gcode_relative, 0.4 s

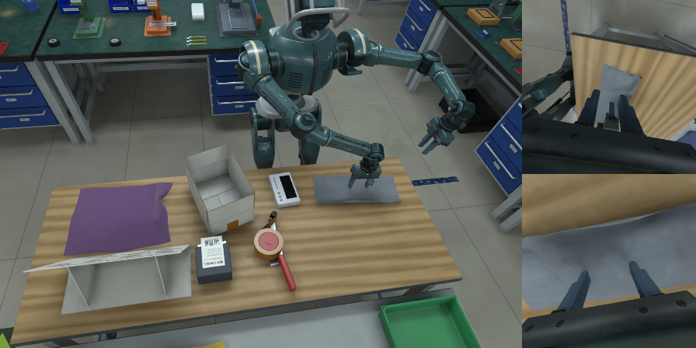R 449 160 38, -1 -2 -100, -21 -98 2, 64. L 452 398 214, -5 -25 -97, 98 -20 0, 30. Base. Camera 1110 -546 1167, -58 22 -79, 29 96 5

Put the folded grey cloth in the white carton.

T1 G91 G1 X0.0 Y0.3 Z-8.0 A0.0 B0.0 C-1.6 S64.1
